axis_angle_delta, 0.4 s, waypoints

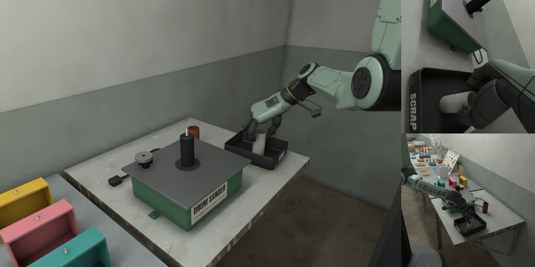R 478 1 -18, 38 -7 -92, 17 99 0, 34, tips 19 26 148, 31 80 150, 8 80 149, -13 52 68. Base. Camera -268 475 404, 85 -29 -43, -32 -95 0

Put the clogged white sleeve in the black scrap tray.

position: 0.0 0.0 0.0; rotation: -0.98 -0.06 -0.17 0.1; gripper: 3.3; thumb: 0.0 -0.1 0.0; index: 0.0 0.1 0.0; middle: 0.0 0.1 0.0; ring: 0.0 0.0 0.0
base: 0.0 0.0 0.0
